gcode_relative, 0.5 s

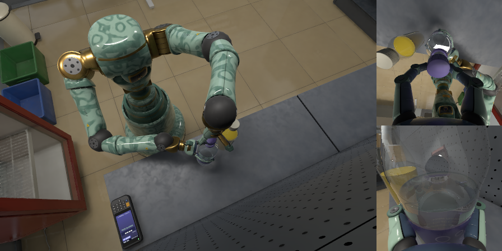R 515 159 110, 57 82 -2, 82 -57 0, 46, tips 0 -30 96, 0 27 97. L 503 143 234, 0 0 -100, 14 -99 0, 23, tips 0 16 95, 0 -18 94. Camera 635 19 750, -35 15 -92, 40 92 0

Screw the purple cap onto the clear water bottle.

T1 G91 G1 X0.0 Y0.0 Z0.0 A0.0 B0.0 C0.0 S30.4
T2 G91 G1 X-0.3 Y-0.8 Z-11.0 A0.0 B0.0 C0.0 S8.1
T2 M100 (thumb) 0.0 1.4 3.6
T2 M100 (index) 0.0 -0.4 -6.0
